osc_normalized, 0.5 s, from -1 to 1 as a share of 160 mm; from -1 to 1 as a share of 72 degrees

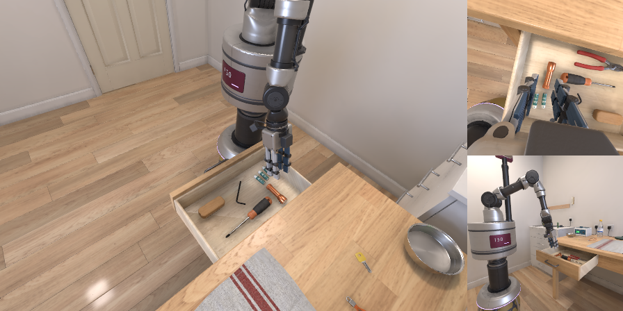R 291 420 115, 1 32 -95, 100 0 1, 36. Camera 746 669 710, -46 -48 -74, -77 63 7

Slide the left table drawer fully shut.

[0.357, -0.678, 0.173, -0.015, 0.002, 0.003, 0.40]
